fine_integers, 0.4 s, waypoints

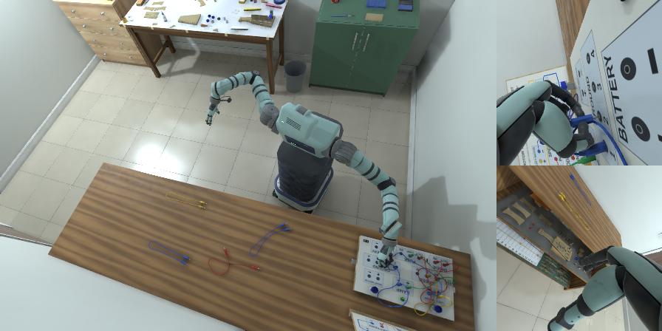R 244 -551 191, -1 -15 -99, 100 -1 -1, 81, tips 13 -10 103, 18 89 104, 3 90 105. L 481 662 51, 30 68 -67, -94 33 -9, 3, tips 13 -26 90, 17 -45 92, 6 -38 52. Base. Camera 871 316 1446, -32 -35 -88, -55 83 -13
24398,-55064,19144,21595,21400,-1764,8060,1262,-1036,10330,1782,8898,10428,339,8962,10528,48111,66180,5141,-13974,19033,5192,276,1343,-2609,9043,1682,-4490,9193,565,-3799,5158,0,0,0

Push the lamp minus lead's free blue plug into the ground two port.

24401,-55084,19168,21595,21394,-1764,8060,1262,-1035,10330,1782,8898,10428,339,8962,10528,48005,66033,4871,-13978,19048,5197,0,1638,-4013,8240,1969,-2898,7891,565,-3799,5258,-10,15,0
